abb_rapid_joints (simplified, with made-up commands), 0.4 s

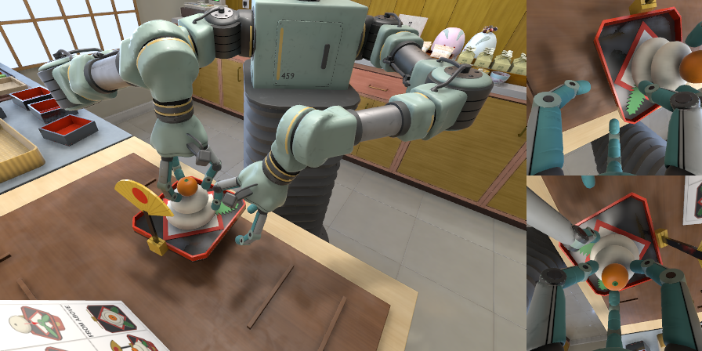R joints 72 55 -59 121 143 -140 -156, 415 -284 166, 1 0 -100, 6 -100 0, 53, tips 0 -34 146, 30 17 147, -30 17 146. L joints 88 0 -95 80 -96 70 -52, 456 -186 112, -14 -45 -88, -27 -84 47, 78, tips 0 47 147, 41 -23 147, -41 -24 147. Torso joints 344. Base. Camera 816 -183 515, -77 10 -63, 8 100 5
T_ROB_R: MoveAbsJ [72.3,55.4,-58.8,121.3,143.4,-140.2,-156.3], v10, fine, tool0;
T_ROB_R: g_MoveTo 52.7;
T_ROB_R: Set_thumb [0.0,-33.9,146.2];
T_ROB_R: Set_index [29.7,17.3,146.6];
T_ROB_R: Set_middle [-30.1,17.4,146.4];
T_ROB_L: MoveAbsJ [87.8,0.2,-95.3,79.7,-96.3,70.3,-52.0], v10, fine, tool0;
T_ROB_L: g_MoveTo 78.0;
T_ROB_L: Set_thumb [0.0,47.1,146.7];
T_ROB_L: Set_index [40.7,-23.4,146.9];
T_ROB_L: Set_middle [-40.6,-23.6,146.9];
Set_torso [344.2];
Set_base [0.0,0.0,0.0];

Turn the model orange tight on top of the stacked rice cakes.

T_ROB_R: MoveAbsJ [71.7,55.2,-57.9,121.6,143.8,-141.2,-159.3], v10, fine, tool0;
T_ROB_R: g_MoveTo 52.8;
T_ROB_R: Set_thumb [0.0,-33.4,145.7];
T_ROB_R: Set_index [29.7,17.4,146.7];
T_ROB_R: Set_middle [-30.2,17.6,146.3];
T_ROB_L: MoveAbsJ [87.8,0.4,-95.3,79.8,-96.2,70.3,-52.1], v10, fine, tool0;
T_ROB_L: g_MoveTo 78.6;
T_ROB_L: Set_thumb [0.0,47.6,146.7];
T_ROB_L: Set_index [41.0,-23.5,146.9];
T_ROB_L: Set_middle [-41.0,-23.7,147.0];
Set_base [-0.1,0.1,0.0];
